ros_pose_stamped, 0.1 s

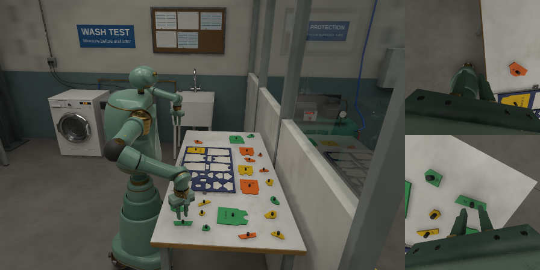R 239 -556 43, 1 0 -100, -91 -41 -1, 26. L 290 447 125, 0 1 -100, 82 -57 -1, 26. Base. Camera 175 -1469 827, 15 91 -39, 99 -16 1
right_pose: {position: {x: 0.2389, y: -0.5556, z: 0.0430}, orientation: {x: -0.838, y: 0.545, z: -0.003, w: 0.002}}
right_gripper: {position: 0.0257}
left_pose: {position: {x: 0.2904, y: 0.4467, z: 0.1249}, orientation: {x: -0.885, y: -0.465, z: -0.002, w: 0.005}}
left_gripper: {position: 0.0262}
base: {forward: 0.0000, left: 0.0000, turn_left: 0.000}

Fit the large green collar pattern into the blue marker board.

right_pose: {position: {x: 0.2395, y: -0.5560, z: 0.0407}, orientation: {x: -0.838, y: 0.546, z: -0.003, w: 0.002}}
